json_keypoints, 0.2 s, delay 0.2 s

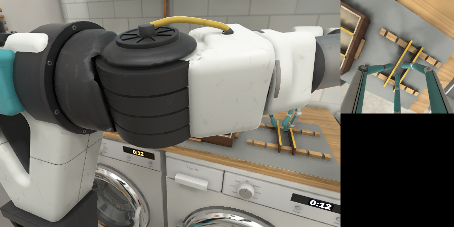R 587 -444 70, -1 0 -100, -4 -100 0, 28, tips 0 -21 199, 18 10 200, -17 10 200. Base. Camera -158 -302 427, 84 33 -43, 36 -93 -2
{"arm": {"points": [587.4, -444.0, 190.4, 587.7, -420.4, 70.3, 585.8, -468.4, 70.4], "thumb": [0.0, -20.7, 199.1], "index": [17.7, 10.3, 199.5], "middle": [-17.4, 10.3, 199.7]}, "base": [0.0, 0.0, 0.000]}

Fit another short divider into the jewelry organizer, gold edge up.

{"arm": {"points": [587.0, -444.0, 182.2, 587.9, -420.1, 62.2, 586.5, -467.9, 62.2], "index": [17.4, 10.4, 199.5], "middle": [-17.4, 10.5, 199.6]}}
